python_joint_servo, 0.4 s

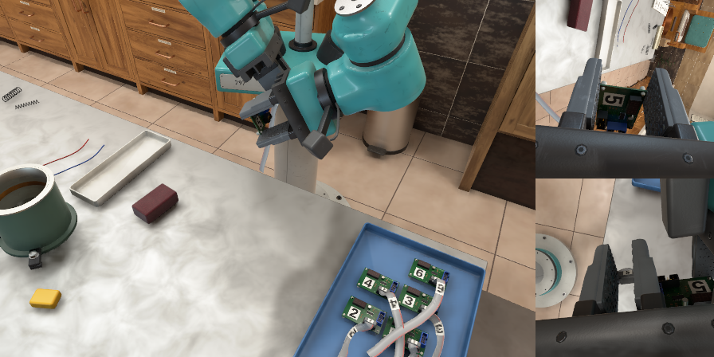R joints -23 36 91 22 42 -85, 627 26 1062, 11 62 -77, 99 -1 12, 16. L joints -11 46 73 48 58 160, 710 0 1051, 6 -87 -48, -14 -49 86, 39. Camera 1184 95 1395, -72 -13 -68, -16 99 -1
right.servo_j([-0.404, 0.621, 1.592, 0.388, 0.734, -1.481])
right.gripper.move(0.016)
left.servo_j([-0.199, 0.799, 1.272, 0.833, 1.017, 2.786])
left.gripper.move(0.039)

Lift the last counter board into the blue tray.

right.servo_j([-0.407, 0.646, 1.548, 0.330, 0.754, -1.426])
right.gripper.move(0.007)
left.gripper.move(0.026)
